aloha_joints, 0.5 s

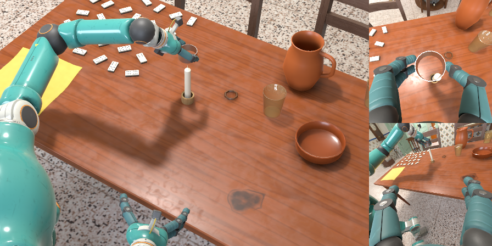R joints 59 44 20 141 95 -84 105, 402 -99 243, 28 90 -34, 90 -37 -24, 126, tips 0 -75 146, 12 74 147, -12 74 147. L joints 62 91 -9 106 57 -86 146, 605 485 186, 61 34 -72, 46 -89 -2, 56, tips 0 37 145, 12 -36 146, -12 -36 146. Torso joints 315. Camera 314 -916 1427, 13 66 -74, 98 -21 -1
[1.084, 1.588, -0.162, 1.848, 1.001, -1.492, 2.552, 0.44, 0.000, 0.037, 0.145, 0.012, -0.036, 0.146, -0.012, -0.036, 0.146, 1.035, 0.762, 0.345, 2.456, 1.663, -1.466, 1.839, 1.00, 0.000, -0.075, 0.146, 0.012, 0.074, 0.147, -0.012, 0.074, 0.147, 0.315]

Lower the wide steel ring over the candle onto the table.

[1.142, 1.554, -0.191, 1.934, 0.981, -1.581, 2.624, 0.33, 0.000, 0.030, 0.144, 0.012, -0.031, 0.146, -0.012, -0.032, 0.146, 1.034, 0.763, 0.346, 2.456, 1.663, -1.466, 1.839, 1.00, 0.000, -0.075, 0.146, 0.012, 0.074, 0.147, -0.012, 0.074, 0.147, 0.315]
